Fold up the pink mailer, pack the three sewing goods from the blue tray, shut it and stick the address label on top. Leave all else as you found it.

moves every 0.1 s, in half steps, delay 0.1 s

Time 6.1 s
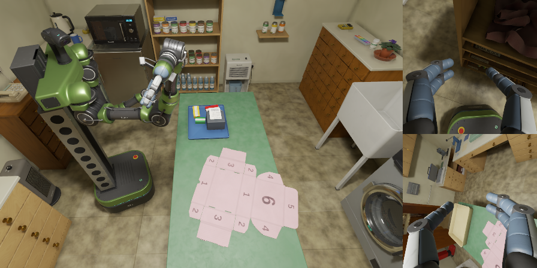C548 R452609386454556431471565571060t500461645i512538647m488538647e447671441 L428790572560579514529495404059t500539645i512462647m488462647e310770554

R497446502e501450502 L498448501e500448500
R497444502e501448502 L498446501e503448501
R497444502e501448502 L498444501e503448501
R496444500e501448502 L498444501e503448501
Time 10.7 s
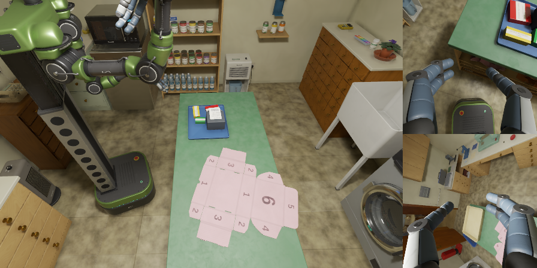C548 R454546378453555431473565571060t500461645i512538647m488538647e451609429 L433727564561579512527494404059t500539645i512462647m488462647e317706546

B508460484
B509454482
B511450479
B512446478
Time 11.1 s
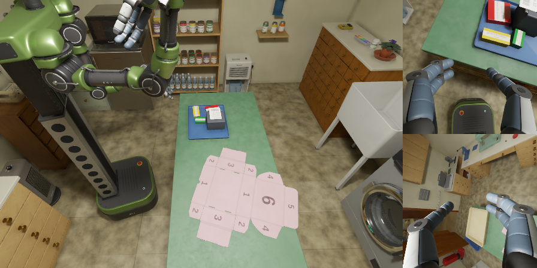C548 R458546355449555434477565572060t500461645i512538647m488538647e458609406 L447727542561579509522495403059t500539645i512462647m488462647e330706529

B512442477
B512438475
B513436474
B514435474
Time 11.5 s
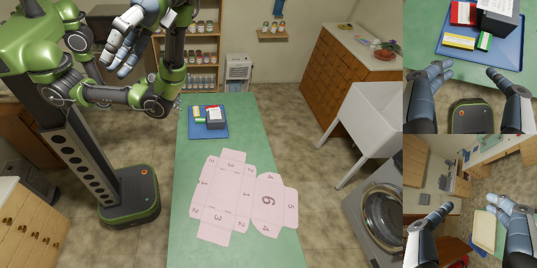C548 R462547323445555438482565574060t500461645i512538647m488538647e465609373 L464727510561579505515495401059t500539645i512462647m488462647e347706505

B514435474
B513435473
B513436474
B513437474
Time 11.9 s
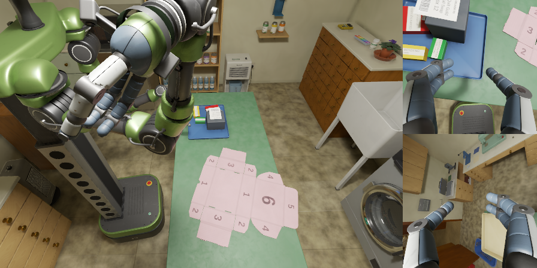C548 R463547287440556443488565575060t500461645i512538647m488538647e470609337 L481727474562579500507495400059t500539645i512462647m488462647e363706479

B513439475
B513441476
B512445478
B511450480
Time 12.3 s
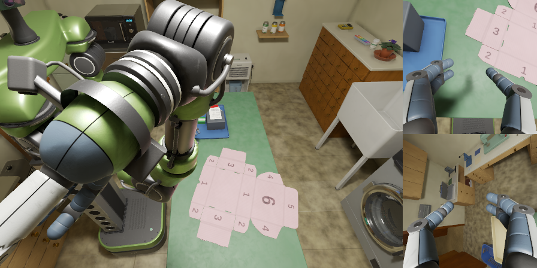C548 R462547250435556448494565576060t500461645i512538647m488538647e473609304 L494727435561579495499495400059t500539645i512462647m488462647e376706453

B509455482
B508460484
B507465486
B507472488
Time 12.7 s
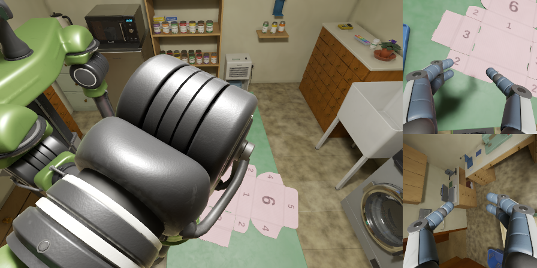C548 R459547230433556451498565576060t500461645i512538647m488538647e473609282 L500727414561579493494495400059t500539645i512462647m488462647e384706435

B505478491
B504485494
B502491497
hold
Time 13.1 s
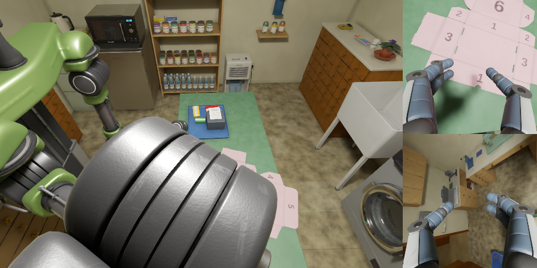C548 R458547219432556453499564576060t500461645i512538647m488538647e473609272 L503727401561579491492495400059t500539645i512462647m488462647e387706428

hold
hold
hold
hold
